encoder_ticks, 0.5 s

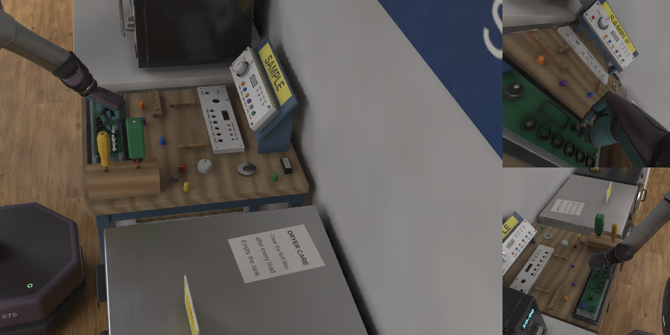R joints 79 78 43 120 16 -38 -91, 418 -204 63, -1 -18 -98, 100 -6 0, 0, tips 15 37 124, 16 56 126, 7 44 71, -10 41 63, -22 40 57. Torso joints 885. Base. Camera 345 -1742 1209, 24 72 -65, 96 -27 5
2947,2938,2541,3413,2225,1611,1013,0,15,37,124,16,56,126,7,44,71,-10,41,63,-22,40,57,885,0,0,2048

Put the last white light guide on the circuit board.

2950,2945,2536,3416,2217,1607,1014,0,15,40,124,17,53,126,7,44,71,-10,41,62,-21,40,57,884,0,0,2048
